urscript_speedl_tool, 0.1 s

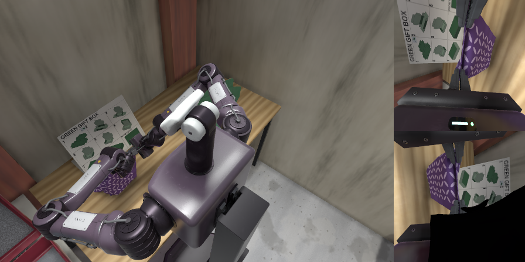R -310 1044 728, -67 72 16, -59 -65 48, 2. L -381 1044 643, -50 76 41, 59 65 -48, 2. Base. Camera 2073, 1 77 64, 100 -1 0

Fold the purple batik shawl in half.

speedl(in_tool([-0.004, -0.129, 0.004, 0.00, 0.00, 0.00]), a=5) # right
rq_move(247) # right
speedl(in_tool([0.003, 0.133, 0.008, 0.00, 0.00, 0.00]), a=5) # left
rq_move(255) # left
set_base([0.000, 0.000, 0.00])
